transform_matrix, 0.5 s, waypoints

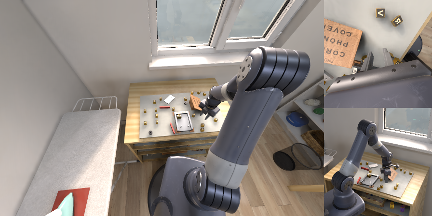R 469 1 60, 0 1 -100, -56 -83 -1, 30. Base. Head 15 55. Camera 11 172 724, 55 15 -82, 26 -97 0
matrix: 0.827 -0.562 -0.003 0.469 -0.562 -0.827 0.009 0.001 -0.007 -0.006 -1.000 0.060; gripper: 0.030
base: 0.000 0.000 0.000
head: 0.260 0.958

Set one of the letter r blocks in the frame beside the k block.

matrix: 0.974 -0.226 -0.003 0.487 -0.226 -0.974 -0.002 -0.088 -0.003 0.003 -1.000 0.057
base: 0.000 0.000 -0.001
